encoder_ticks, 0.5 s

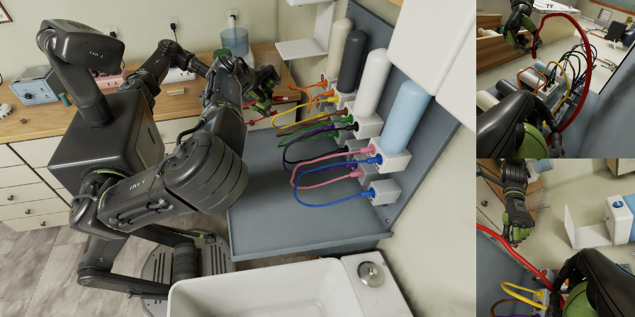R joints 126 21 -97 109 75 -49 20, 466 78 255, 60 -2 -80, 24 96 15, 0, tips 17 36 107, 19 51 108, 7 45 63, -10 43 56, -22 42 51. L joints 101 77 -125 110 40 32 16, 489 218 89, 66 -52 -55, -9 67 -73, 0, tips 18 -36 107, 19 -51 108, 6 -46 62, -10 -43 55, -22 -43 50. Torso joints 404. Base. Camera 329 -544 676, 2 70 -72, 99 -12 -9
3479,2285,939,3285,2896,1493,2275,0,17,36,107,19,51,108,7,45,63,-10,43,56,-22,42,51,3194,2925,626,3297,2497,2409,2230,0,18,-36,107,19,-51,108,6,-46,62,-10,-43,55,-22,-43,50,404,0,0,2048

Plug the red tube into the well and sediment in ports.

3367,2212,985,3034,3067,1597,1873,0,20,55,94,23,33,94,7,45,63,-11,42,56,-21,42,51,3070,2720,703,3010,2619,2688,2317,0,18,-46,101,21,-40,100,6,-46,63,-10,-44,55,-22,-43,50,404,0,0,2048
